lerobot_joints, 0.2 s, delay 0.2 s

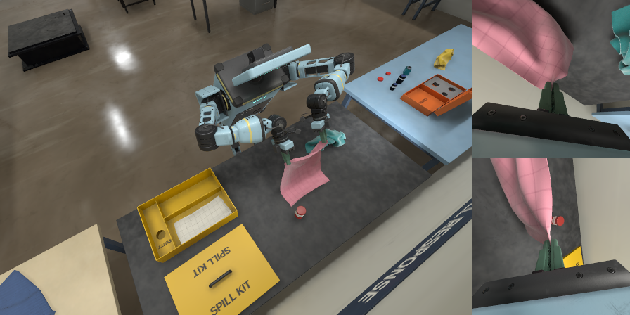R joints 141 31 -98 109 78 -80 -10, 556 -104 1081, 56 1 -83, 83 -1 56, 3. L joints 145 34 -102 111 79 -78 -78, 556 130 1084, 57 1 -82, -33 92 -22, 2. Torso joints 403. Base. Camera 902 -546 1973, -48 23 -85, 52 85 -6
{"right_j1.pos": 141.4, "right_j2.pos": 30.8, "right_j3.pos": -98.1, "right_j4.pos": 109.1, "right_j5.pos": 77.8, "right_j6.pos": -80.2, "right_j7.pos": -9.7, "right_grip.pos": 2, "left_j1.pos": 145.0, "left_j2.pos": 34.3, "left_j3.pos": -102.1, "left_j4.pos": 111.2, "left_j5.pos": 78.7, "left_j6.pos": -78.0, "left_j7.pos": -77.6, "left_grip.pos": 2, "t1.pos": 402.7, "forward.pos": 0.0, "left.pos": 0.0, "turn_left.pos": 0.0}

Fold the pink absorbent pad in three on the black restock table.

{"right_j1.pos": 138.5, "right_j2.pos": 32.3, "right_j3.pos": -99.4, "right_j4.pos": 117.2, "right_j5.pos": 81.6, "right_j6.pos": -81.1, "right_j7.pos": -3.7, "right_grip.pos": 3, "left_j1.pos": 142.0, "left_j2.pos": 34.7, "left_j3.pos": -103.1, "left_j4.pos": 119.0, "left_j5.pos": 81.9, "left_j6.pos": -81.6, "left_j7.pos": -56.5, "left_grip.pos": 3, "t1.pos": 401.3, "forward.pos": 0.0, "left.pos": -0.2, "turn_left.pos": 0.0}
